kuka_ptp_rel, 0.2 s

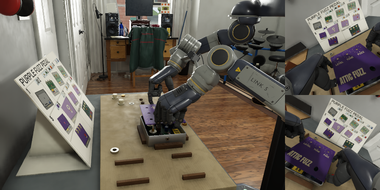R joints 37 65 -85 114 36 -82 75, 472 -52 102, 2 20 -98, 100 -1 2, 28, tips 15 17 124, 15 77 126, 7 44 74, -10 41 66, -22 39 59. L joints 46 54 -77 114 34 -83 57, 487 107 101, 2 -20 -98, -100 -2 -2, 23, tips 10 -21 124, 14 -74 126, 6 -44 70, -10 -41 63, -22 -40 57. Torso joints 485. Base. Camera 669 680 405, -17 -93 -34, -99 17 1

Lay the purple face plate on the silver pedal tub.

R: PTP_REL {A1 1.14, A2 -1.04, A3 -1.24, A4 0.30, A5 -1.15, A6 0.85, A7 -0.22}
R: GRIP(26.7)
L: PTP_REL {A1 -0.03, A2 -1.10, A3 -1.18, A4 -0.10, A5 -1.53, A6 0.61, A7 0.37}
L: GRIP(24.7)
L: SET_middle({middle_x 0.0, middle_y 0.1, middle_z 1.2})
